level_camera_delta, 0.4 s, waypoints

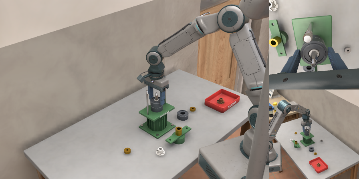R 59 776 1202, 0 100 0, -67 0 74, 60. Camera 1719, -3 51 86, 100 6 0

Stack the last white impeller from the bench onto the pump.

R500494499500500500512
